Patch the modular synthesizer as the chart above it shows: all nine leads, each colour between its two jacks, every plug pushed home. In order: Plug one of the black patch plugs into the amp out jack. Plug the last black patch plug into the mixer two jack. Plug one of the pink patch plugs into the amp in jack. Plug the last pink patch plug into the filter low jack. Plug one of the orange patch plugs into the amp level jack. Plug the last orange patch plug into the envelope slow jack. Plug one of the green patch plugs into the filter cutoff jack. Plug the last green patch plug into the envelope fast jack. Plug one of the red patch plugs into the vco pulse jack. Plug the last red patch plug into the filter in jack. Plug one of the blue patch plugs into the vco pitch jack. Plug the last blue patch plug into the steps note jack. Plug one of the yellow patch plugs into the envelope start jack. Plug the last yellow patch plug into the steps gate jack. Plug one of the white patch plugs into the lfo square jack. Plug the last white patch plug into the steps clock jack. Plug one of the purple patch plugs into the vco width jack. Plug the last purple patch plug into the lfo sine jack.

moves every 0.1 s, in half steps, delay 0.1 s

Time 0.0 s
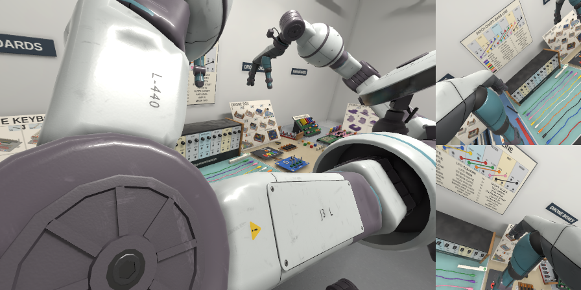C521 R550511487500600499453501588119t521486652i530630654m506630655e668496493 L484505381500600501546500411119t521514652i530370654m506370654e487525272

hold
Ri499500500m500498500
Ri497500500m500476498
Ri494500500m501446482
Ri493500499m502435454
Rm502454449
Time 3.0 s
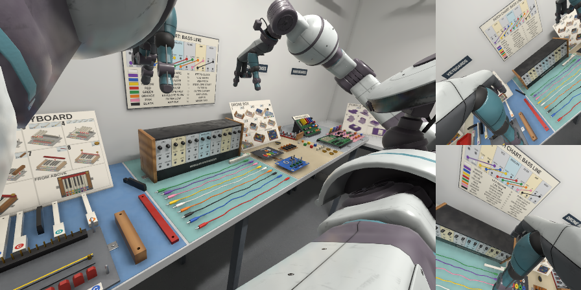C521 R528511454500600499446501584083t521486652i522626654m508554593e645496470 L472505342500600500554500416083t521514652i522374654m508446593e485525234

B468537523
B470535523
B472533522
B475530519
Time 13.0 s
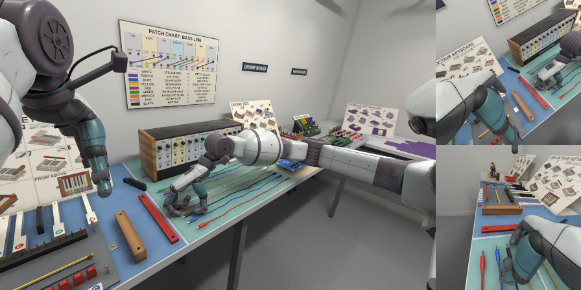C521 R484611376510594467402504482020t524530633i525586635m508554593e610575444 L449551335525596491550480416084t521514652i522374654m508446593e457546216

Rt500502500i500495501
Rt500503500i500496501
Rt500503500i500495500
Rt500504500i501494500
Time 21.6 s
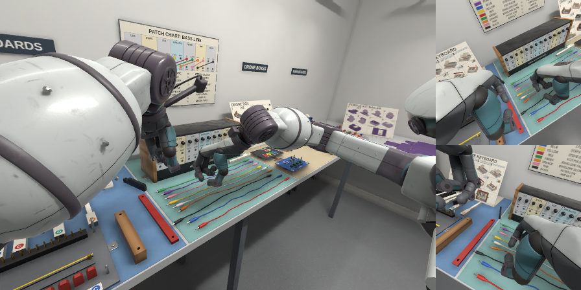C521 R500584387482595473430507571007t524538633i526578635m509554593e621558449 L478560363527596499557484419008t524462634i527422635m508446593e450546238

R605466582500500492500e627482514 L602530594508492498500
R605466584500500492500e627480506 L602528594508492500500
R603466584500500492500e628480500 L602528594508492500500
R603466580500500492500 L602530592508492500500
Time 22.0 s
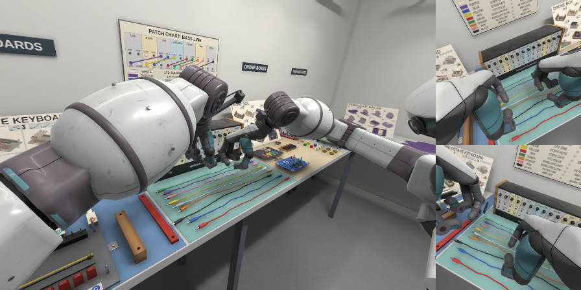C521 R522577403486595473430510571007t524538633i526578635m509554593e647554452 L499566383527596506561487422008t524462634i527422635m508446593e447547262

R603466580500500492500 L602528594508492500500
R603466582500500492500 L602530594508492500500e524504639
R603466582500500492500 L602530594508492500500e532502636
R603464580500498492500 L600530594508492500500e540500632
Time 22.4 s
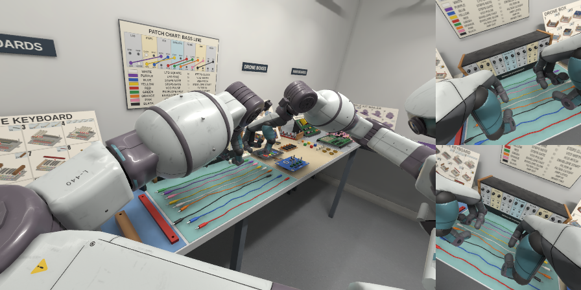C521 R543570420491596473431513571007t524538633i526578635m509554593e672552450 L520572402527595512566491425008t524462634i527422635m508446593e450548290

R603464580500498492500 L600530592508492500500e552506635
R603466580502500494500 L600530592508492500500e556508627
R603468580502500494500 L598538588506492500500e561514620
R603466580500500492500 L587546581506492500500e560520605
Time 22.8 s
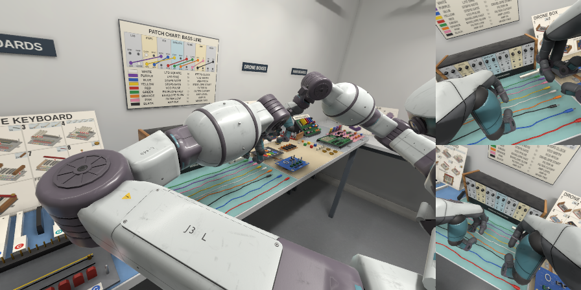C521 R565562437495596473431516570007t524538633i526578635m509554593e694550443 L541578422527595518570494429008t524462634i527422635m508446593e460549318

R601466580500500492500 L576560571506494500500e558530589
R597466578500500492500 L562570560
R591468573 L551572551
R572474556500500494500 L538566538
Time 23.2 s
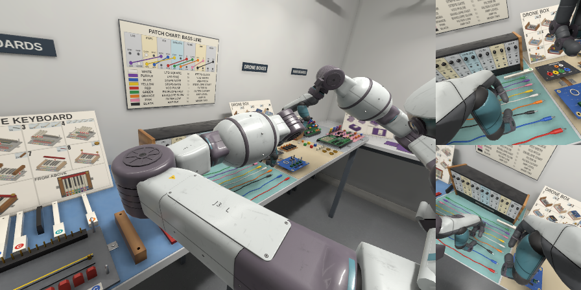C521 R587555453500596473431520570007t524538633i526578635m509554593e708548436 L558590438526594522573495431008t524462634i527422635m508446593e472554337

R550482539e523492485 L528554526e524526525
R525490519 L511532513
hold
hold
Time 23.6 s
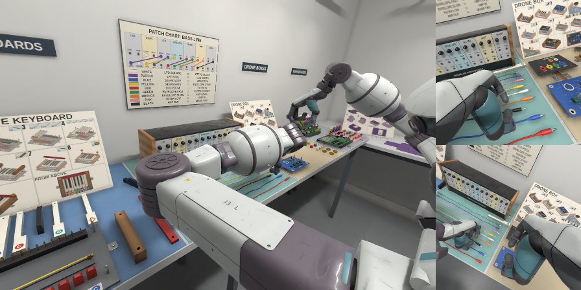C521 R598551462502596472432521570007t524538633i526578635m509554593e714547432 L564601444526594522572496431008t524462634i527422635m508446593e478560343

hold
hold
L502500500500498500500
R500500500 L506508506500492502500
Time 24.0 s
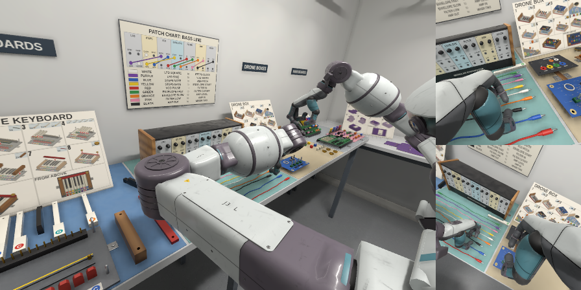C521 R598551462502596473432522570007t524538633i526578635m509554593e713547432 L564601444526594522573496431008t524462634i527422635m508446593e477560343

L513516511500486502500
L517526517500482500500
L515530517500482500500
L509530509500486502500
